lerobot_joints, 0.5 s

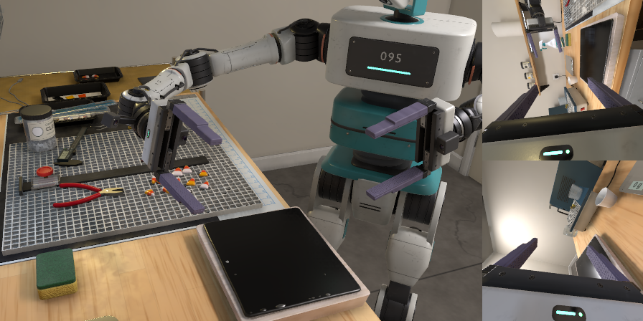R joints 73 48 -67 60 -27 53 0, 683 -203 206, 47 87 -13, 9 -20 -98, 128. L joints 43 47 -44 137 27 -52 133, 507 52 205, 77 -60 -22, -19 10 -98, 128. Torso joints 364. Camera 1339 159 638, -80 -36 -47, -42 91 2
{"right_j1.pos": 73.4, "right_j2.pos": 48.1, "right_j3.pos": -67.3, "right_j4.pos": 60.4, "right_j5.pos": -26.7, "right_j6.pos": 53.1, "right_j7.pos": 0.0, "right_grip.pos": 100, "left_j1.pos": 42.6, "left_j2.pos": 47.1, "left_j3.pos": -43.5, "left_j4.pos": 137.1, "left_j5.pos": 27.4, "left_j6.pos": -52.2, "left_j7.pos": 133.2, "left_grip.pos": 100, "t1.pos": 364.5}

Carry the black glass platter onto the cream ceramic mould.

{"done": true}
